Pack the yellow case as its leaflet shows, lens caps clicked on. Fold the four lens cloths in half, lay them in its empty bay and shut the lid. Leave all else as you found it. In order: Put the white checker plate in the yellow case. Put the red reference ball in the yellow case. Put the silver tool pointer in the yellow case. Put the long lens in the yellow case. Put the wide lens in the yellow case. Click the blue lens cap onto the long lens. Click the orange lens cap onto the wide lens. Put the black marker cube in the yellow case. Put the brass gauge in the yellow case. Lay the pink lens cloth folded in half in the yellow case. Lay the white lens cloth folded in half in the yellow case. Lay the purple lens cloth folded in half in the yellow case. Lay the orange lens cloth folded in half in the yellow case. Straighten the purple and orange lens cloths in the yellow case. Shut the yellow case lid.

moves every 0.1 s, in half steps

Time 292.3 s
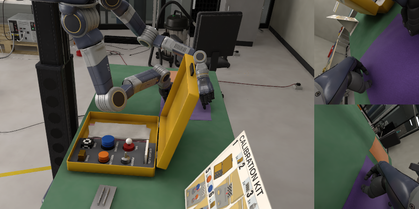C530 R520690586526597501505498600006t515531624i516561625m506544574r490540565l478539559e462642498 L567690580526597497506502600007t515468624i515437625m507456574r490460566l478461559e493626642

Rt500495502i499506502m500500501r500500502l500500501 Lt500503501i499498501m499500501r500500501l500500501
Rt499490503r500500502 Lt500508502l500500502
Rt499492502i498507502m500500502r500500502 Lt499507502i499496502l500500502
Rt500495502 Lt500499500i500502499
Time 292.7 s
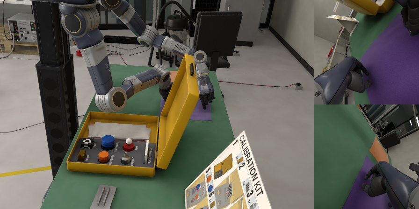C530 R521690586526597501505498600004t515534624i515562625m506544574r490540565l478539559e462642498 L567690580526597497506502600005t515467624i515438625m506456574r490460566l478461559e493626642

Rt500496501 Lt501492498i501508497m500500497r500500497l501500497
Li501507498
Rt500499501i500499501 Lt501501501i500499502m500500501r500500501l500500501
Rt501505499i501497499 Lt500501500i499498501m500500502r500500502l500500502
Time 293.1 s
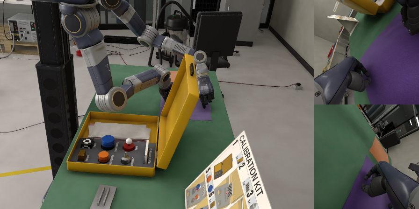C530 R521690586526597501505498600004t515533624i515561625m506544574r490540566l478539559e462642498 L567691580526597497506502600000t515461623i516444624m506457572r490460564l479461558e493626642

Rt501512497i501491497m500500497r500501498l501500498 Lt501493498i501506498m500500499r500499499l500499499
Rt501500500i499500500m500500501r500500501l500500501 Lt501489497i501509497m500500497r500500497
Rt500496501i499503502m500500501r500500501l500500501 Lt501493498i501506498m500500497r500500497
Rt500492502 Lt499509502i499493502m500500502r500500502l500501503
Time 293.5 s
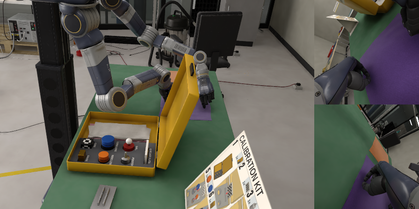C530 R521690586526597501505498600000t515539623i516557624m506544573r490540566l479539559e462642498 L567691580526597497506502600000t516458622i517447623m506457571r490460563l479460557e493626642

Rt500499500i500499500 Lt499505502i499496502m500500504l500501503
Rt501507498i501494498m500500498r500500498l501500498 Lt500499500i500501500m500500501r500500501l500500501
Rt501513496i502489496m500500497r500500497 Lt501491498i501506498m500500497r500500497l501500497
Rt501510497m500500497l501500497 Li501506498l501499497
